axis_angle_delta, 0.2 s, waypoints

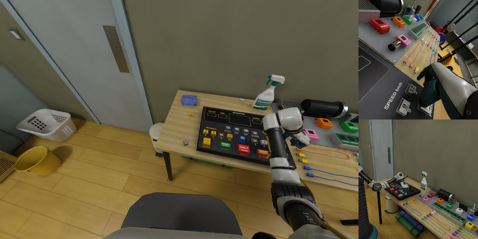R 439 -548 85, -2 -2 -100, -13 -99 3, 26, tips 16 19 124, 15 75 125, 6 44 70, -10 42 61, -22 40 55. Base. Camera 76 -1 649, 66 4 -75, 5 -100 0

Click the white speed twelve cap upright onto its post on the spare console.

position: -0.5 -2.2 0.3; rotation: -1.00 -0.04 0.00 3.4; gripper: 2.6; thumb: 0.0 0.0 0.0; index: 0.0 0.0 0.0; middle: 0.0 -0.1 0.3; ring: 0.0 -0.2 0.3; little: 0.0 -0.1 0.3
base: 0.0 0.0 0.0
